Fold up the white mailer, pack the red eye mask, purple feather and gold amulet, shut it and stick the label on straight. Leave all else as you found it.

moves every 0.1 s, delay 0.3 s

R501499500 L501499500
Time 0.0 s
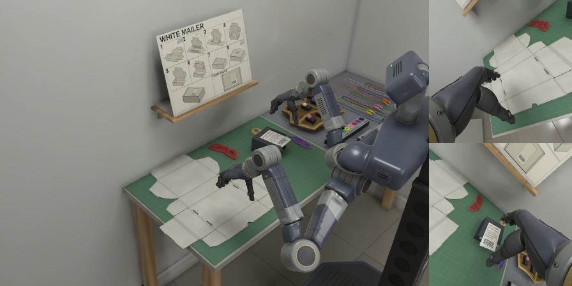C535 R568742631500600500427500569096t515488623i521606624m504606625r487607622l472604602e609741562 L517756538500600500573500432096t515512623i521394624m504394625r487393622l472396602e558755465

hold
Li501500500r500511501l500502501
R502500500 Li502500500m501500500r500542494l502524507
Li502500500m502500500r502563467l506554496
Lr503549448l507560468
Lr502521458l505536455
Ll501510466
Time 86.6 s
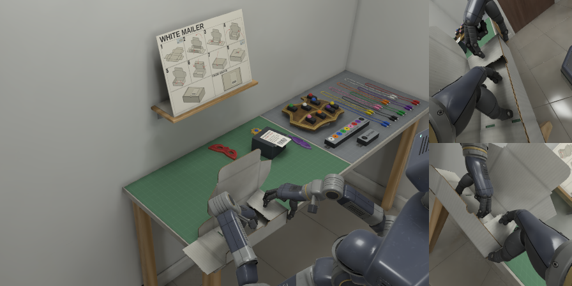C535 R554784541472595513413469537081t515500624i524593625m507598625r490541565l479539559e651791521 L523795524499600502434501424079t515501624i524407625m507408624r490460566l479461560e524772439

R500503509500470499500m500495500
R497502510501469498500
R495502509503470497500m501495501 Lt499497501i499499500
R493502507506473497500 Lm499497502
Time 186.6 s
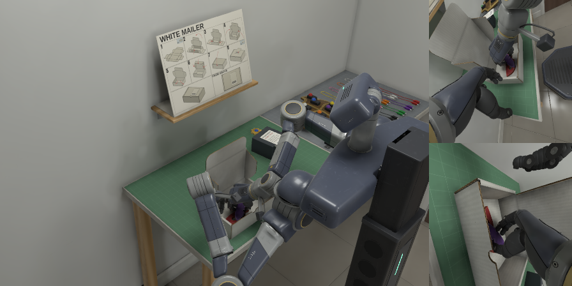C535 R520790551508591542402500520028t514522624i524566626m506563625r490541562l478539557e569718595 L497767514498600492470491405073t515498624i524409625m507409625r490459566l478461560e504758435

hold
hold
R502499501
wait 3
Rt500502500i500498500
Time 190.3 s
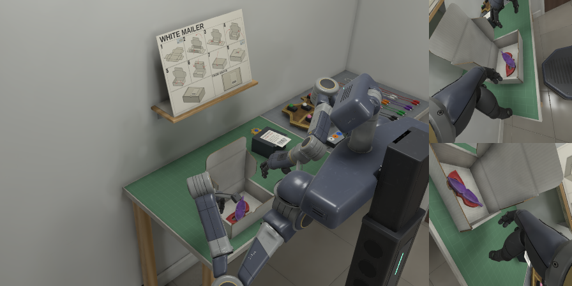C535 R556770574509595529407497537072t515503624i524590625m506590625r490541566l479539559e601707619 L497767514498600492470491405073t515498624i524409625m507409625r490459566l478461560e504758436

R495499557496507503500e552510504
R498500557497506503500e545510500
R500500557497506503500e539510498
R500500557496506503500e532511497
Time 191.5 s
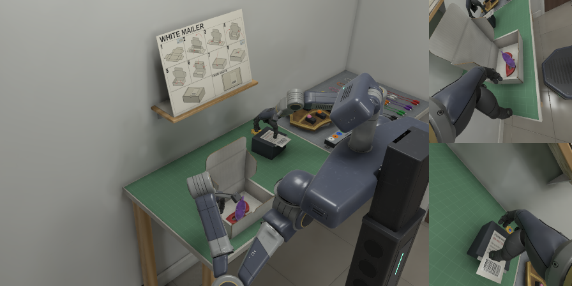C535 R553770648504600508422498563072t515503624i524590625m506590625r490541566l479539559e651718624 L497767514498600492470491405073t515498624i524409625m507409625r490459566l478461560e504758435

R500500556497507502500e479509504
R500500543497505502500e481508504
R500500519e489502501
R501499503
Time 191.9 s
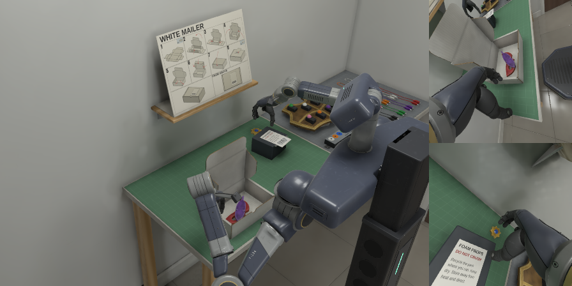C535 R553770673501600502429499570072t515503624i524590625m506590625r490541566l479539559e646721625 L497767514498600491470491405073t515498624i524409625m507409625r490459566l478461560e504758435

hold
hold
hold
hold
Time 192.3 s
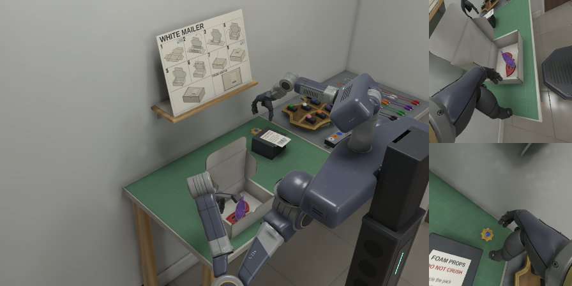C535 R553770681500600500431500572072t515503624i524590625m506590625r490541566l479539559e641723626 L497767514498600492470491405073t515498624i524409625m507409625r490459566l478461560e504758435

R499499499
hold
R500499499
hold
hold
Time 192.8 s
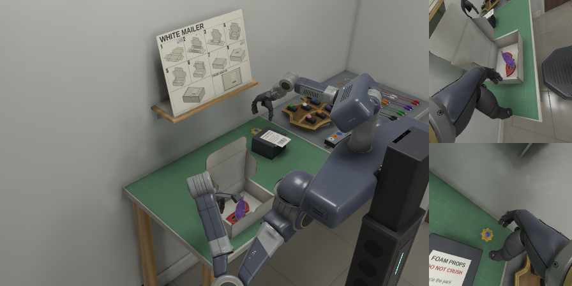C535 R553770681500600500431500572072t515503624i524590625m506590625r490541566l479539559e641723626 L497767514498600491470491405073t515498624i524409625m507409625r490459566l478461560e504758435

R495515505501496501500
R489530510501492501500
R488533510500492500500
R491529508500493500500
R495527504e489514499
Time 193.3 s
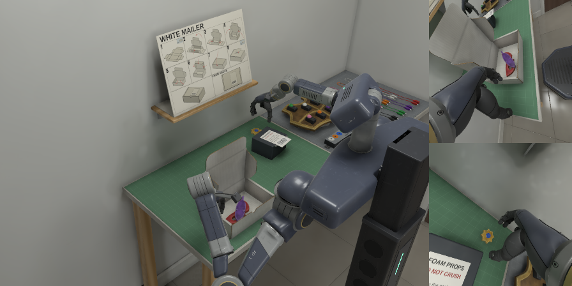C535 R551775683499600501428499569072t515503624i524590625m506590625r490541566l479539559e640725626 L497767514498600492470491405073t515498624i524409625m507409625r490459566l478461560e504758435

R498525501500498501500e493512499
R500523500
R501521500
R501512500
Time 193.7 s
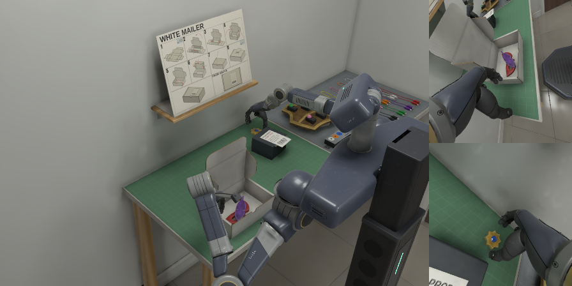C535 R547788686499600501422499563072t515503624i524590625m506590625r490541566l479539559e634734626 L497767514498600492470491405073t515498624i524409625m507409625r490459566l478461560e504758435

R501503499
hold
Rt501501500
Rt501504500i500494500m500496500
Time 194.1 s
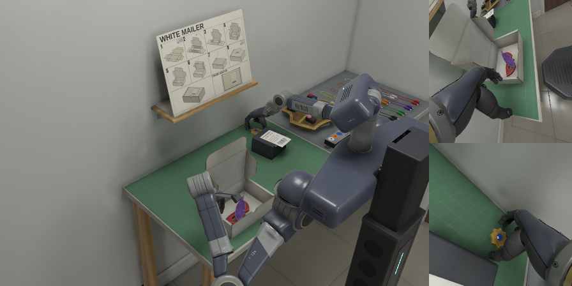C535 R547795686499600500422499562072t514503624i524590625m506590625r490541566l479539559e633738626 L497767514498600492470491405073t515498624i524409625m507409625r490459566l478461560e504758435

Rt501505500i500493500m500495500
Ri500493500m500495500
R500500500501500500500t500505500i500494500m500495500
Rt500505500i500494500m500495500
Rt500505500i500495500m500495500
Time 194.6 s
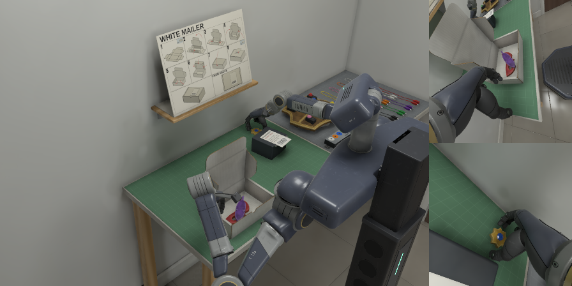C535 R547795686499600500422499562065t515505624i524584625m506586625r490541566l479539559e633738626 L497767514498600492470491405073t515498624i524409625m507409625r490459566l478461560e504758435

Rt500505500i500495500m500495500
Rt500506500i500496500m500495500
Rt500506500i500496500m500495500
Rt500506500i500496500m500495500
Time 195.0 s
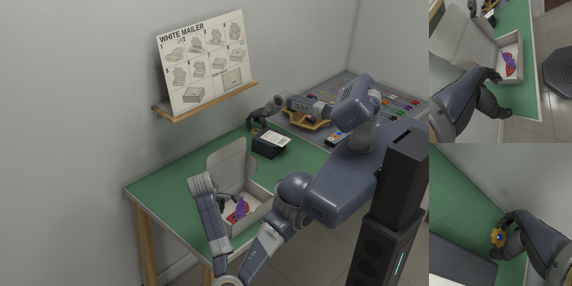C535 R547795686499600501422499562055t515508624i524577625m506579625r490541566l479539559e633738626 L497767514498600492470491405073t515498624i524409625m507409625r490459566l478461560e504758435

Rt500506500i500496500m500495500
Rt500506500i500496500m500496500
Rt500506500i500496500m500495500
Rt501506500i500496500m500495500
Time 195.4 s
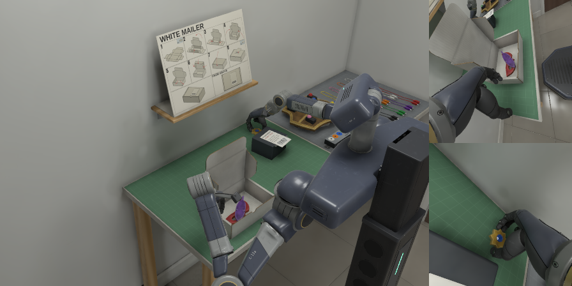C535 R547795686499600501422499562045t515512624i524571625m506573625r490541566l479539559e633738626 L497767514498600492470491405073t515498624i524409625m507409625r490459566l478461560e504758435

Rt501501500i500496500m500501500
Ri499496500
Ri499495500
Rt500504500i499500500m500499500
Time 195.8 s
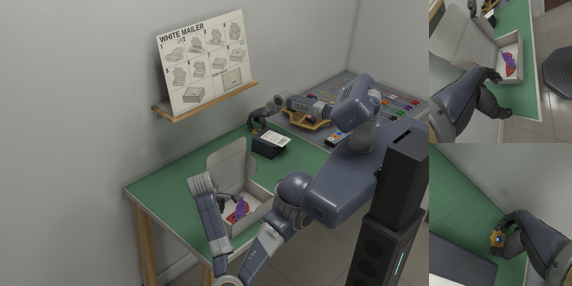C535 R547795686499600501422499562040t515514624i524567625m506569626r490541566l479539559e633738626 L497767514498600492470491405073t515498624i524409625m507409625r490459566l478461560e504758435

Rt501505500m500498500r500500499l500500499
Rt501506500i500500499r500500498l500500498
Rr500500497
Rt500505500i500498500
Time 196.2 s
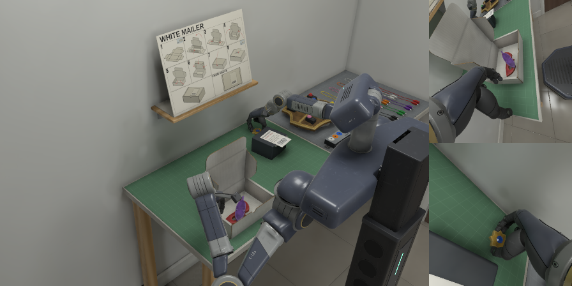C535 R547795686499600501422499562040t515514624i524566626m506571625r490541566l479539559e633738626 L497767514498600492470491405073t515498624i524409625m507409625r490459566l478461560e504758435

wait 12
R501500499
hold
hold
R500497499
R501492499
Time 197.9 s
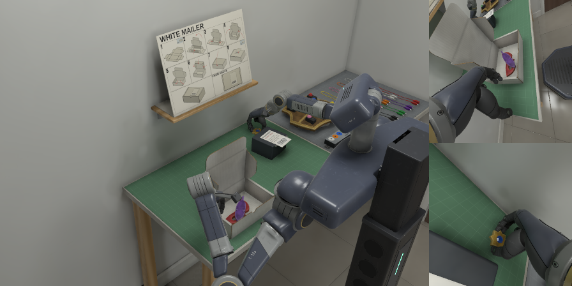C535 R547795686499600501422499562038t514515625i524565625m506570626r490541563l479539557e633738626 L497767514498600492470491405073t515498624i524409625m507409625r490459566l478461560e504758435

R502481499m500497499r500500499l500501499
R503472497
R504467495e507482502
R506464494e508479502
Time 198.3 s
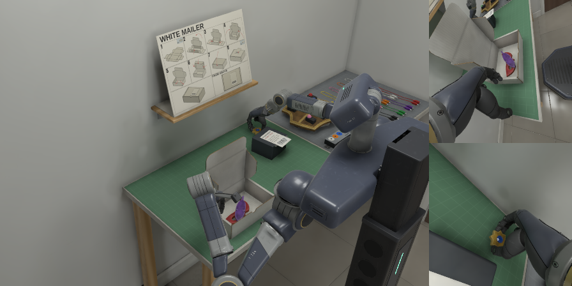C535 R547793686499600501422499562037t514516625i524565626m506570626r490541563l479539557e633737626 L497767514498600491470491405073t515498624i524409625m507409625r490459566l478461560e504758435

R508460492e510479501
R509461491
R506476494
R502492498
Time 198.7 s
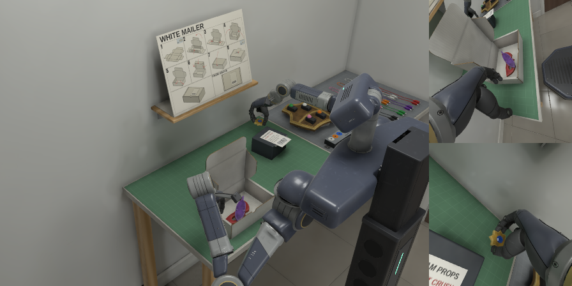C535 R549778684499600501422498562037t514516625i524565626m506570625r490541562l478540556e637730627 L497767514498600491470491405073t515498624i524409625m507409625r490459566l478461560e504758435

R500499499
hold
R501499495
R502499476500498500500
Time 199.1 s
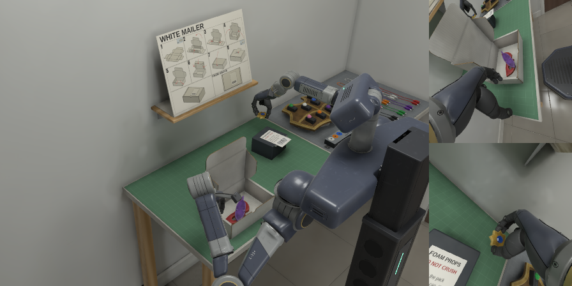C535 R551769682499600501422498562037t514516625i524565626m506570625r490541562l478540556e640725626 L497767514498600492470491405073t515498624i524409625m507409625r490459566l478461560e504758435

R503500456500496500500e521497497
R503500446500495500500e523495496
R503499445500495500500e519496496
R503500445499495500500e513496497
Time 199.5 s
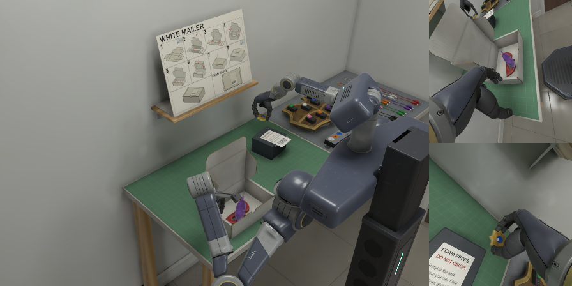C535 R551769675499600501421499561037t514516625i524565626m506570625r490541562l478540556e642725626 L497767514498600491470491405073t515498624i524409625m507409625r490459566l478461560e504758435

R502500445499495500500e510495497
R502499445499495500500
R503499445499495499500
R503499445500495499500
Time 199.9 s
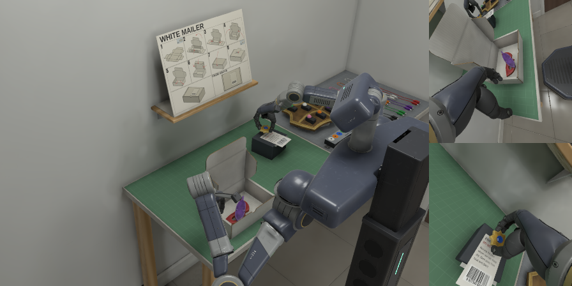C535 R552769651499600501416498555037t514516625i524565626m506570625r490541562l478540556e652723624 L497766514498600491470491405073t515498624i524409625m507409625r490459566l478461560e504758435

R503500446500496500500e497493500
R503500446499496500500
R503500446499495500500
R503500445500495500500
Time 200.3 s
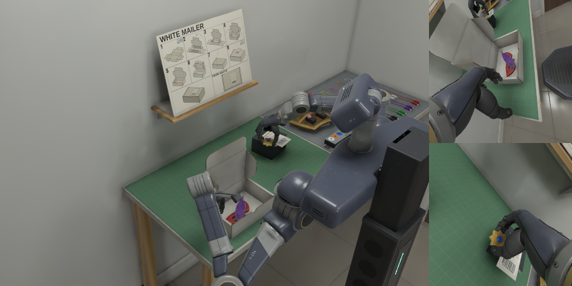C535 R552769626499600501413499548037t514516625i524565626m506570625r490541562l478540556e654721623 L497767514498600491470491405073t515498624i524409625m507409625r490459566l478461560e504758435

R503500445500495500500e477493504
R505500446499495500500e476492504
R507501447499495499500
R509502448500495499500
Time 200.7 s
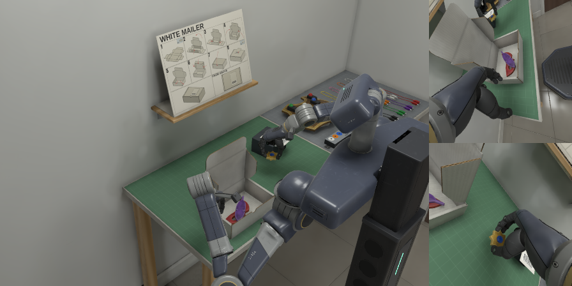C535 R553769602499600501409499542037t514516625i524565625m506570625r490541562l478540556e650719624 L497767514498600491470491405073t515498624i524409625m507409625r490459566l478461560e504758436

R508503450500495500500
R499503453499495500500e450496499
R487503456499495500500e440495494
R474503460500495500500e434497486
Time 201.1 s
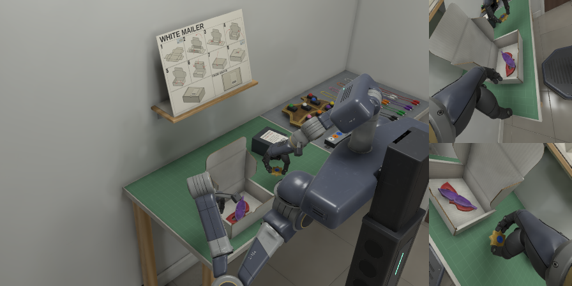C535 R556770579500600501406499535037t514516625i524565625m506570625r490541562l478540556e637717626 L497767514498600491470491405073t515498624i524409625m507409625r490459566l478461560e504758436

R465503463500495500500e437500481
R459503468500495500500
R456504474500495500500
R453504482500495500500e466505481
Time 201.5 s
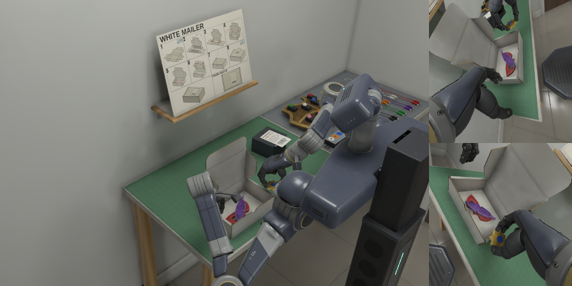C535 R547772560499600501404499528037t515516625i524565625m506570625r490541562l478540556e612715624 L497767514498600491470491405073t515498624i524409625m507409625r490459566l478461560e504758436

R454503488499496500500e474503483
R472501494499498501500
R492500499500499501500
hold
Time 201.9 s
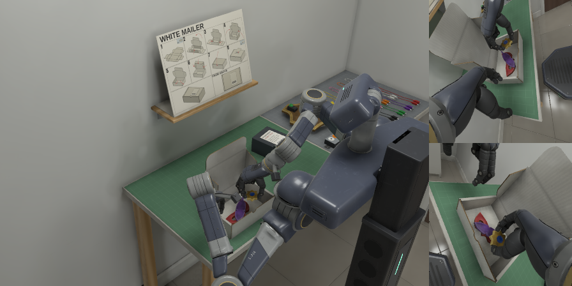C535 R527774550501600501402501521037t515516625i524565625m506570625r490541562l478540556e591717615 L497767514498600492470491405073t515498624i524409625m507409625r490459566l478461560e504758436

R502499501500500501500
hold
hold
hold
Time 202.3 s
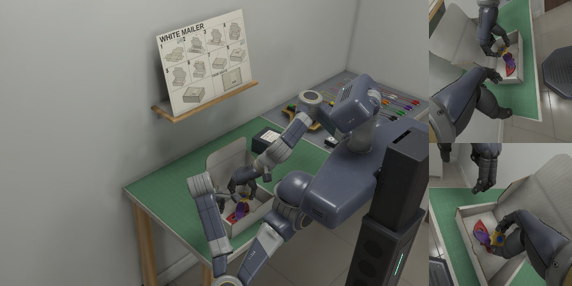C535 R522774549500600500402500520037t515516625i524565625m506570625r490541562l478540556e587717612 L497767514498600492470491405073t515498624i524409625m507409625r490459566l478461560e504758436

R502499501
hold
hold
R501500500
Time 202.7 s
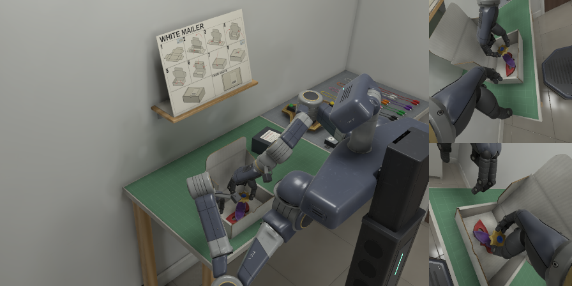C535 R522774549500600500402500520037t515516625i524565625m506570625r490541562l478540556e587717613 L497767514498600492470491405073t515498624i524409625m507409625r490459566l478461560e504758436

hold
R500506502
R497516505
R495522506
R497521505
R500519502
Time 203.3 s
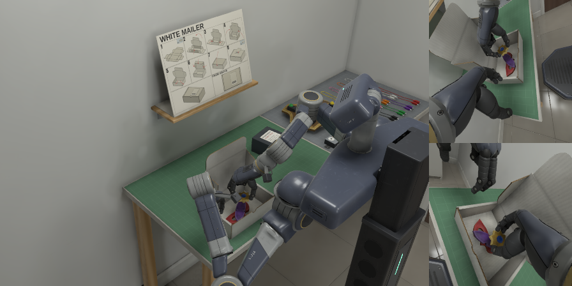C535 R522775550500600500402500520037t515516625i524565625m506570625r490541562l478540556e587718613 L497767514498600492470491405073t515498624i524409625m507409625r490459566l478461560e504758436

R501518500e500507500
R501513499
hold
hold
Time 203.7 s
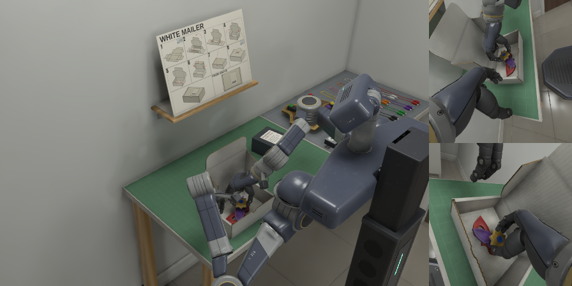C535 R520783552500600500402500520037t515516625i524565625m506570625r490541562l478540556e588724613 L497767514498600492470491405073t515498624i524409625m507409625r490459566l478461560e504758436

hold
hold
Rt500502500m500499500
Rt500501500i500499500
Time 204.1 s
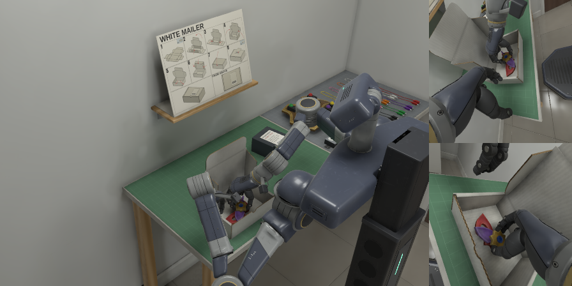C535 R520788552500600500402500520037t515516625i524565625m506570625r490541562l478540556e587725613 L497767514498600492470491405073t515498624i524409625m507409625r490459566l478461560e504758436

Rt500499500i500501500m500501500
Rt500498500i500503500m500502500
Rt500496500i500504500m500504500
Rt500495500i500505500m500505500
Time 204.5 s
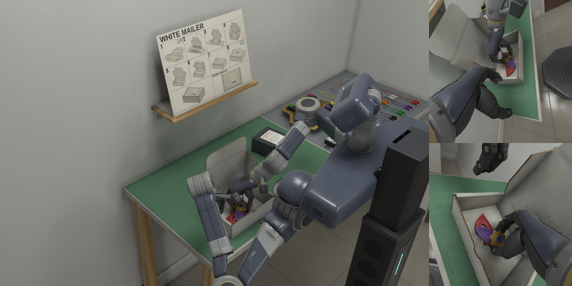C535 R520788552500600500402500520037t514516625i524565626m506570626r490541562l478540556e587725613 L497767514498600492470491405073t515498624i524409625m507409625r490459566l478461560e504758436

Ri500512500m500508500r500500502l500500501
Rt501500500i500511500l500500502
Rt501502500r500500502
Rr500500502
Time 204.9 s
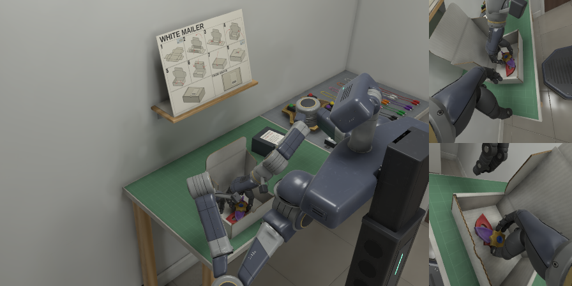C535 R520788552500600500402500520045t514512625i524569626m506574626r490541562l478540556e587725613 L497767514498600492470491405073t515498624i524409625m507409625r490459566l478461560e504758436

Rt500502500l501500501
hold
hold
Rl500499501
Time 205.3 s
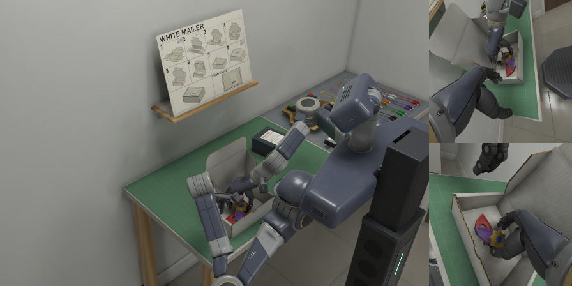C535 R520788552500600500402500520053t515513625i524580626m506580626r490540565l478540558e587725613 L497767514498600492470491405073t515498624i524409625m507409625r490459566l478461560e504758436

R501496500
R503484498
R507471497499499499500
R519468496497494496500
R533472497494489493500e524486514
R542481503493487492500e537494522
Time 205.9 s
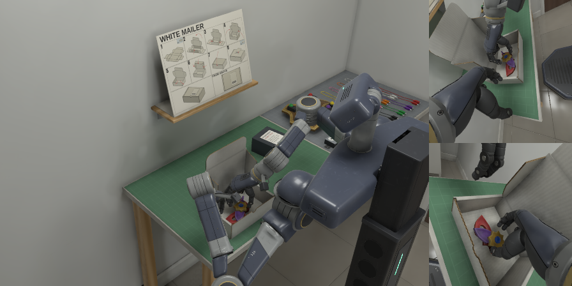C535 R520783551500600500402500520052t515513625i524580626m506580626r490540566l478539560e587724613 L497767514498600492470491405073t515498624i524409625m507409625r490459566l478461560e504758436

R547489511493487491500e545502523
R548494521495492494500e554504522
R546496529497498498500e562504518
R543497535500503500500e567502513
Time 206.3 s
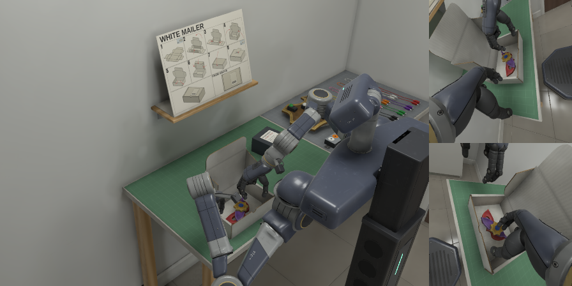C535 R535773551511599493401511504052t515513625i524580626m506580626r490540566l478539560e597719619 L497767514498600492470491405073t515498624i524409625m507409625r490459566l478461560e504758436

R539497538502506501500e569502507
R529497541502508503500e565506499
R516497544503509504500e556506495
R501497546504510505500e539504494
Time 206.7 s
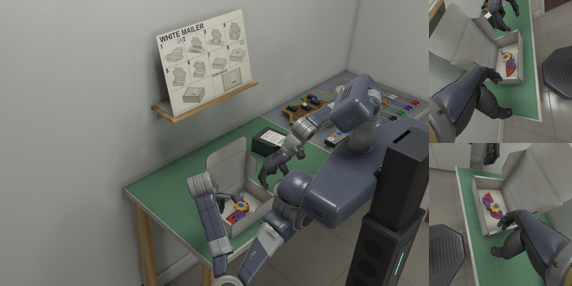C535 R555771564513599490401513502052t515513625i524580626m506580626r490540566l478539560e624720627 L497767514498600492470491405073t515498624i524409625m507409625r490459566l478461560e504758436

R488496548504512505500
R478497547505513506500
R471497543506514507500e492502502 Le500500500
R466497539506514508500e481500504
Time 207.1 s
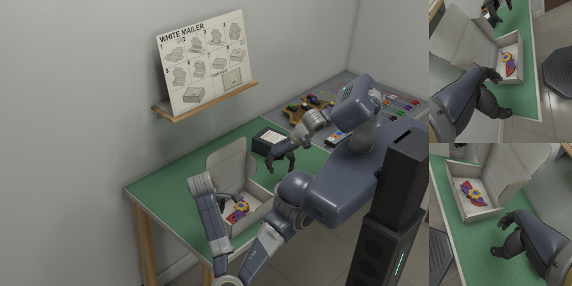C535 R559770584505600493402506517052t515513625i524580626m506580626r490540566l478539560e649722625 L497767514498600492470491405073t515498624i524409625m507409625r490459566l478461560e504758436

R463497537506515508500e475501505
R462497536506515508500e471503505
R461496535507515508500e469504503 Le499500502
R464489528506513508500e468499503
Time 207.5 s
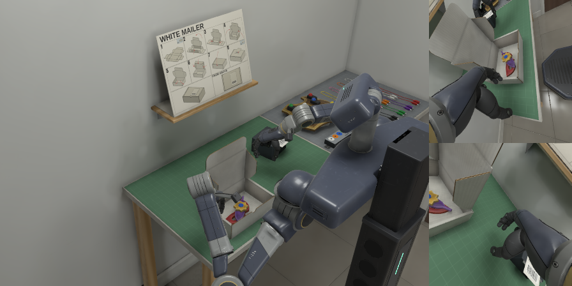C535 R546768604494600501408494538052t515513625i524580626m506580626r490540566l478539560e647723625 L497767514498600492470491405073t515498624i524409625m507409625r490459566l478461560e504758436

R468479520505512507500
R473466510504510505500
R477456502503508504500
R479451497502506504500e473474495
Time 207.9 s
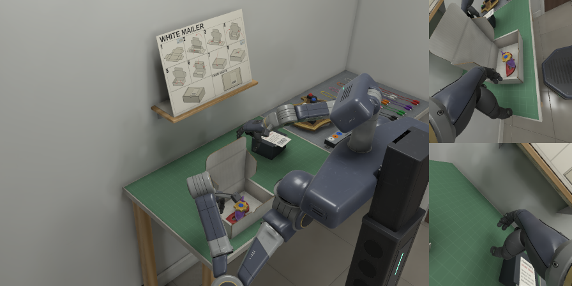C535 R529765619485598512419481555052t515513625i524580626m506580626r490540566l478539560e634724627 L497767514498600491470491405073t515498624i524409625m507409625r490459566l478461560e504758436

R480449495502506503500e474470493
R481447495502506503500e473471490
R482448495502506503500e474472488
R482448496502506503500e474473486
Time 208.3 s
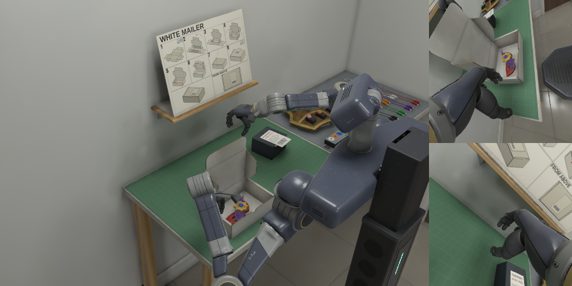C535 R519746620481597518427474563052t515513625i524580626m506580626r490540566l478539560e622716626 L497767514498600492470491405073t515498624i524409625m507409625r490459566l478461560e504758436

R483451496501505503500e476476485
R490470497501503502500
hold
hold
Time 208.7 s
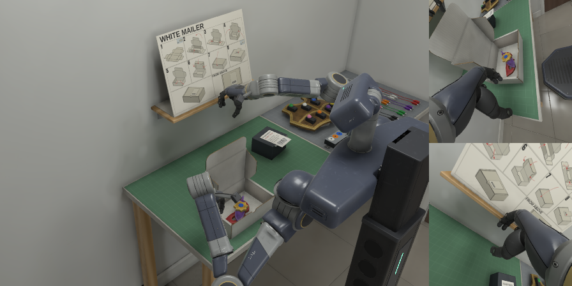C535 R510722619479595522434469569052t515513625i524580626m506580626r490540566l478539560e610703621 L497767514498600491470491405073t515498624i524409625m507409625r490459566l478461560e504758436

R502500501500500500500
hold
hold
hold
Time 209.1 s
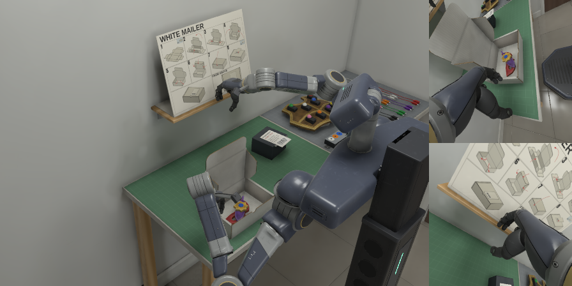C535 R508718618479595523436468570052t515513625i524580626m506580626r490540566l478539560e606699618 L497767514498600492470491405073t515498624i524409625m507409625r490459566l478461560e504758436

Re496510502
Re492518503
Re491518502
R501500500
